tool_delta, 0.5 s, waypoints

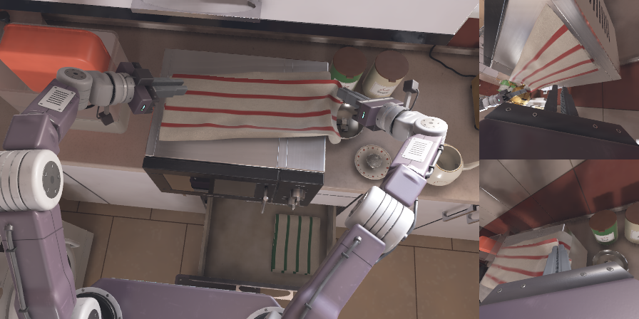R 266 906 491, -48 55 69, 87 39 30, 2. L -148 842 474, 68 63 37, -50 3 87, 10. Camera 2122, 0 95 32, 100 0 0

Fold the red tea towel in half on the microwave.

R500501500500500500498 L465422579498519534497
